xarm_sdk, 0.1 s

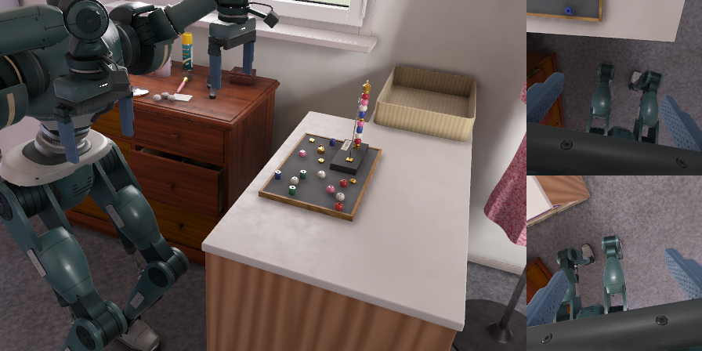R 362 -205 302, 0 0 -100, 0 -100 0, 110. L 390 149 328, 0 0 -100, 0 -100 0, 110. Base. Camera 957 -685 685, -42 74 -52, 85 52 5
right.set_servo_cartesian([362.5, -204.7, 301.8, 180.0, 0.0, 0.0])
right.set_gripper_position(850)
left.set_servo_cartesian([389.7, 148.5, 327.6, -180.0, 0.0, 0.1])
left.set_gripper_position(850)
base.move(0.0, 0.0, 0.0)

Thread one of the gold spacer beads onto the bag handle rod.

right.set_servo_cartesian([362.8, -204.7, 301.5, 180.0, 0.0, 0.0])
left.set_servo_cartesian([389.7, 148.4, 327.6, -180.0, 0.0, 0.1])
base.move(0.9, 11.7, -1.2)
